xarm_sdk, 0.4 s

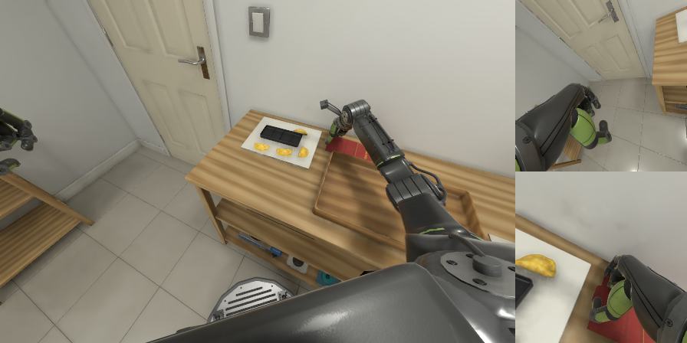R 615 -475 14, 9 16 -98, 74 -67 -4, 29, tips 16 16 107, 16 78 107, 6 43 74, -10 40 66, -22 39 60. L 402 330 291, 1 1 -100, -100 0 -1, 15, tips 17 -26 107, 18 -68 108, 6 -43 74, -10 -40 66, -22 -39 60. Base. Head -14 50. Camera 96 -19 510, 62 -15 -77, -24 -97 0
right.set_servo_cartesian([614.7, -474.9, 14.2, -177.7, -10.5, 47.2])
right.set_gripper_position(261)
right.move_thumb(16.2, 16.1, 107.2)
right.move_index(16.0, 77.7, 107.4)
right.move_middle(6.0, 43.4, 74.3)
right.move_ring(-9.6, 40.4, 65.8)
right.move_little(-21.6, 39.4, 59.6)
left.set_servo_cartesian([402.0, 330.3, 291.1, -179.7, 0.4, -90.1])
left.set_gripper_position(131)
left.move_thumb(17.3, -25.7, 106.5)
left.move_index(17.5, -67.6, 107.7)
left.move_middle(6.3, -43.5, 74.4)
left.move_ring(-9.8, -40.4, 65.8)
left.move_little(-21.6, -39.0, 59.8)
base.move(0.0, 0.0, 0.0)
head.move(-13.9, 49.9)

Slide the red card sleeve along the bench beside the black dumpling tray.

right.set_servo_cartesian([608.6, -468.3, 12.2, -177.6, -10.5, 47.7])
right.move_thumb(16.1, 15.9, 107.2)
right.move_index(16.0, 77.7, 107.3)
right.move_middle(6.1, 43.5, 73.9)
right.move_little(-21.5, 39.4, 59.7)
left.set_servo_cartesian([402.1, 330.4, 291.0, -179.7, 0.4, -90.1])
left.set_gripper_position(129)
left.move_thumb(17.4, -25.4, 106.8)
left.move_index(17.5, -67.7, 107.8)
left.move_middle(6.3, -43.5, 74.5)
left.move_ring(-10.0, -40.5, 65.6)
left.move_little(-21.3, -39.1, 59.5)
base.move(-0.1, -0.2, 0.0)
head.move(-13.8, 49.9)
